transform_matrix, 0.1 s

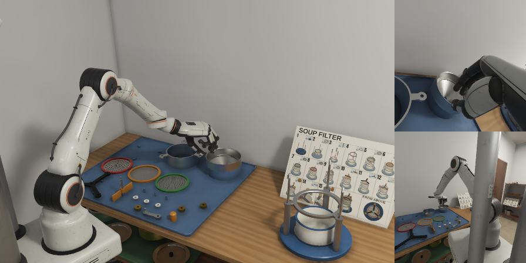R 802 111 129, 31 -16 -94, 84 -42 35, 19, tips 21 46 177, 33 87 178, 9 87 178, -14 57 94, -30 56 85. Base. Camera -419 -1119 1036, 62 66 -42, 71 -70 -4
matrix: 0.451 0.837 0.310 0.802 0.892 -0.421 -0.163 0.111 -0.006 0.350 -0.937 0.129; gripper: 0.019; thumb: 0.021 0.046 0.177; index: 0.033 0.087 0.178; middle: 0.009 0.087 0.178; ring: -0.014 0.057 0.094; little: -0.030 0.056 0.085
base: 0.000 0.000 0.000

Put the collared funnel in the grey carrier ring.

matrix: 0.451 0.837 0.310 0.802 0.892 -0.421 -0.162 0.109 -0.006 0.350 -0.937 0.128; gripper: 0.020
